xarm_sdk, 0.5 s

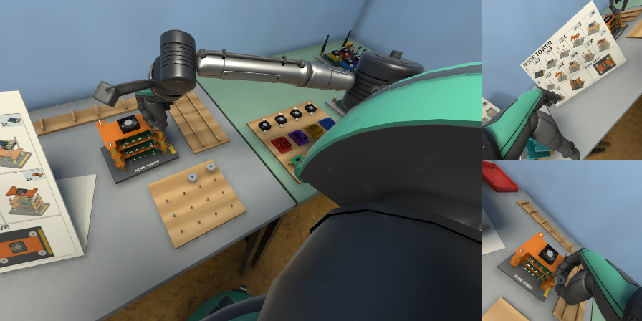R 490 -225 116, 2 -1 -100, 100 -9 2, 12, tips 10 33 123, 24 60 125, 7 61 124, -10 40 62, -21 40 55. L 383 371 213, 0 0 -100, -88 48 0, 96, tips 15 12 123, 21 -106 124, 4 -106 125, -13 -107 122, -28 -104 102. Base. Head -46 46. Camera 111 -58 483, 39 -50 -78, -71 -70 9
right.set_servo_cartesian([490.2, -225.1, 116.4, 178.7, 0.3, 85.0])
right.set_gripper_position(102)
right.move_thumb(10.5, 33.5, 123.2)
right.move_index(24.0, 59.5, 124.7)
right.move_middle(6.9, 60.6, 124.3)
right.move_ring(-9.9, 40.1, 61.6)
right.move_little(-20.8, 39.8, 55.3)
left.set_servo_cartesian([382.7, 371.4, 213.1, 179.8, 0.0, -118.4])
left.set_gripper_position(850)
left.move_thumb(15.1, 12.0, 123.1)
left.move_index(21.1, -105.7, 124.2)
left.move_middle(4.0, -106.2, 125.3)
left.move_ring(-12.5, -106.9, 121.5)
left.move_little(-28.1, -104.4, 102.2)
base.move(0.0, 0.0, 0.0)
head.move(-45.8, 46.1)

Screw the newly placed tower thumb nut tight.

right.set_servo_cartesian([493.1, -222.6, 116.0, 178.8, 0.4, 45.2])
right.set_gripper_position(0)
right.move_thumb(22.1, 55.2, 115.3)
right.move_index(22.3, 51.0, 121.3)
right.move_middle(5.5, 49.8, 119.8)
right.move_ring(-9.8, 41.0, 57.3)
right.move_little(-21.1, 40.6, 52.2)
left.set_servo_cartesian([382.9, 371.6, 213.4, 179.8, 0.0, -118.4])
